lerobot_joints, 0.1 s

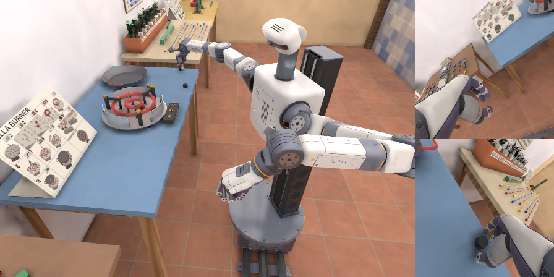R joints 61 88 -71 32 78 -52 34, 285 -943 22, 0 0 -100, 12 -99 0, 29, tips 15 16 124, 15 77 125, 6 44 74, -10 41 66, -21 39 60. L joints 31 114 -16 116 117 -58 -2, 420 410 224, 0 -1 -100, -94 33 -1, 16, tips 15 -31 124, 24 -62 125, 6 -62 125, -10 -40 66, -21 -39 59. Torso joints 555. Base. Camera 632 846 819, -23 -74 -63, -95 30 -1
{"right_j1.pos": 61.4, "right_j2.pos": 87.9, "right_j3.pos": -70.6, "right_j4.pos": 31.6, "right_j5.pos": 77.6, "right_j6.pos": -52.2, "right_j7.pos": 34.2, "right_grip.pos": 30, "right_thumb_x.pos": 15.1, "right_thumb_y.pos": 16.4, "right_thumb_z.pos": 124.2, "right_index_x.pos": 15.1, "right_index_y.pos": 77.1, "right_index_z.pos": 125.3, "right_middle_x.pos": 6.2, "right_middle_y.pos": 43.5, "right_middle_z.pos": 74.3, "right_ring_x.pos": -9.8, "right_ring_y.pos": 40.7, "right_ring_z.pos": 66.5, "right_little_x.pos": -21.2, "right_little_y.pos": 39.1, "right_little_z.pos": 59.7, "left_j1.pos": 31.4, "left_j2.pos": 113.7, "left_j3.pos": -16.5, "left_j4.pos": 116.0, "left_j5.pos": 117.4, "left_j6.pos": -58.4, "left_j7.pos": -2.4, "left_grip.pos": 17, "left_thumb_x.pos": 14.9, "left_thumb_y.pos": -31.2, "left_thumb_z.pos": 124.0, "left_index_x.pos": 24.0, "left_index_y.pos": -62.3, "left_index_z.pos": 125.5, "left_middle_x.pos": 6.1, "left_middle_y.pos": -62.0, "left_middle_z.pos": 124.9, "left_ring_x.pos": -9.7, "left_ring_y.pos": -40.1, "left_ring_z.pos": 65.6, "left_little_x.pos": -21.5, "left_little_y.pos": -39.5, "left_little_z.pos": 59.4, "t1.pos": 555.3, "forward.pos": 0.0, "left.pos": 0.0, "turn_left.pos": 0.0}

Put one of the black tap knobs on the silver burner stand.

{"right_j1.pos": 60.6, "right_j2.pos": 87.7, "right_j3.pos": -71.0, "right_j4.pos": 31.3, "right_j5.pos": 78.6, "right_j6.pos": -51.5, "right_j7.pos": 34.2, "right_grip.pos": 30, "right_thumb_x.pos": 15.0, "right_thumb_y.pos": 16.6, "right_thumb_z.pos": 124.2, "right_index_x.pos": 15.2, "right_index_y.pos": 76.8, "right_index_z.pos": 125.4, "right_middle_x.pos": 6.5, "right_middle_y.pos": 43.5, "right_middle_z.pos": 74.6, "right_ring_x.pos": -9.8, "right_ring_y.pos": 40.7, "right_ring_z.pos": 66.6, "right_little_x.pos": -20.6, "right_little_y.pos": 38.7, "right_little_z.pos": 59.8, "left_j1.pos": 31.4, "left_j2.pos": 113.8, "left_j3.pos": -16.5, "left_j4.pos": 116.0, "left_j5.pos": 117.4, "left_j6.pos": -58.4, "left_j7.pos": -2.4, "left_grip.pos": 17, "left_thumb_x.pos": 14.8, "left_thumb_y.pos": -31.3, "left_thumb_z.pos": 124.0, "left_index_x.pos": 24.7, "left_index_y.pos": -62.4, "left_index_z.pos": 125.4, "left_middle_x.pos": 6.1, "left_middle_y.pos": -62.1, "left_middle_z.pos": 124.9, "left_ring_x.pos": -9.8, "left_ring_y.pos": -40.2, "left_ring_z.pos": 65.7, "left_little_x.pos": -21.0, "left_little_y.pos": -39.5, "left_little_z.pos": 59.5, "t1.pos": 555.3, "forward.pos": 0.0, "left.pos": 0.0, "turn_left.pos": 0.0}
